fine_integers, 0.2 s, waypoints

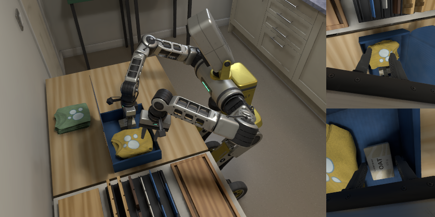R 511 -35 30, 14 0 -99, -1 -100 0, 64. L 470 229 202, 24 -11 -96, 90 -34 27, 40. Base. Camera 628 894 1052, -22 -66 -71, -94 33 -2
51132,-3470,3029,31315,-151,2197,6431,47009,22884,20154,23938,16446,2068,3987,0,0,0

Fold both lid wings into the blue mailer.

50909,-3609,5448,31324,-166,2187,6431,47010,22882,20155,23939,16446,2066,3987,-20,0,0
